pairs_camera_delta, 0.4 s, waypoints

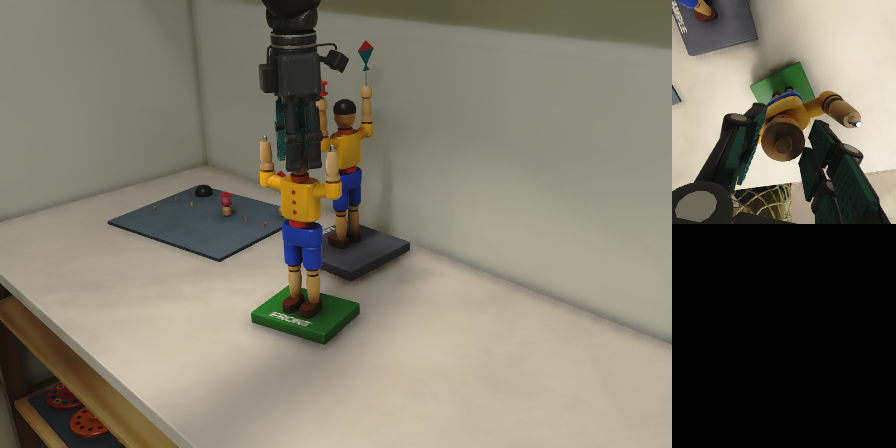R -55 -105 1055, 2 92 39, 29 37 -88, 44. Base. Camera 598, -3 -92 -39

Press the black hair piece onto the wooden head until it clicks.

position x=-1 y=-16 z=-6 rotation rx=+0.1 ry=+0.0 rz=+0.0 | base forward=+0 left=+0 turn_left=+0.0
